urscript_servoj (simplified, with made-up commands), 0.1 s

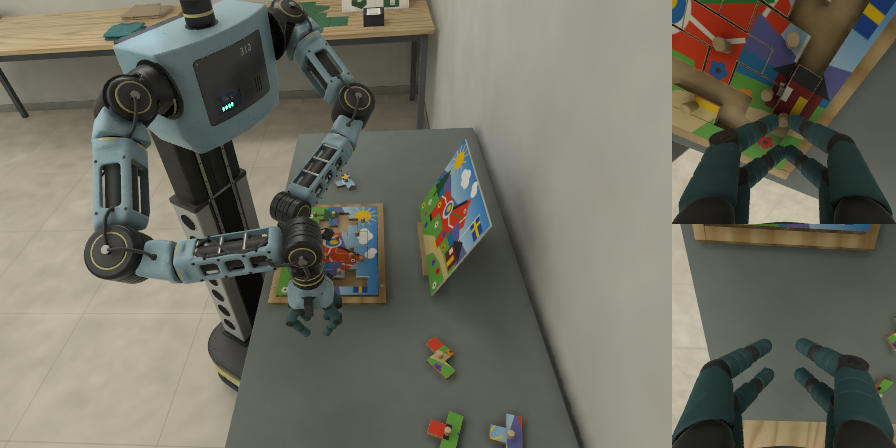R joints 36 45 -47 99 55 -94 5, 464 -249 129, 0 0 -100, 84 55 0, 24, tips 18 -20 131, 19 20 131, -19 19 131, -19 -19 131. L joints 58 -7 -104 76 -119 75 60, 315 -114 42, -1 0 -100, 86 -52 -1, 6, tips 19 10 131, 19 -12 131, -19 -5 128, -19 7 129. Torso joints 816. Base. Camera 832 -630 855, -46 59 -67, 83 55 -8
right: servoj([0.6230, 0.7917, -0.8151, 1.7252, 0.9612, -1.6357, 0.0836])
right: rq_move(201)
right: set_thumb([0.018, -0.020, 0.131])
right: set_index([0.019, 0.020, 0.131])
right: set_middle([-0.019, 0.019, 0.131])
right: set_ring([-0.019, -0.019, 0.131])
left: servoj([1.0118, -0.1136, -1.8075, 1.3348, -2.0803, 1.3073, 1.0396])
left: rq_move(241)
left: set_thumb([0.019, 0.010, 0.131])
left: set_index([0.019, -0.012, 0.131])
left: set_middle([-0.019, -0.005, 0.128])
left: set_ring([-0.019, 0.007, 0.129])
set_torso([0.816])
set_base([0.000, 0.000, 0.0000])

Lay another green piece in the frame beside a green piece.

right: rq_move(200)
right: set_middle([-0.019, 0.019, 0.130])
right: set_ring([-0.019, -0.020, 0.131])
left: servoj([1.0034, -0.1167, -1.8132, 1.3196, -2.0849, 1.2963, 1.0337])
left: rq_move(255)
left: set_thumb([0.019, -0.001, 0.125])
left: set_index([0.018, 0.007, 0.122])
left: set_middle([-0.019, 0.006, 0.123])
left: set_ring([-0.019, -0.004, 0.123])
set_base([0.000, 0.000, -0.0002])
